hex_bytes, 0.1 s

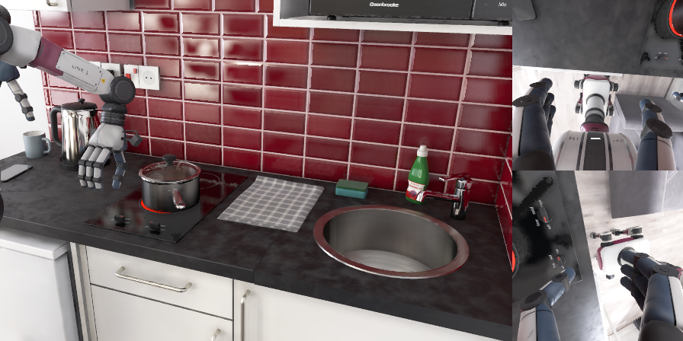R -372 444 1097, -12 94 -32, -38 -35 -86, 70, tips 0 -44 145, 23 43 147, 0 43 147, -23 43 147. L -643 292 1200, 0 100 0, 94 0 -35, 126, tips 0 76 145, 23 -74 147, 0 -74 147, -23 -74 147. Camera 587, 1 35 94, 100 -2 0

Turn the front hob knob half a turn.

80F8247F67DB80B803716800800800800800800800800800800800800800800800800800800000800800800800800800800800800800800800
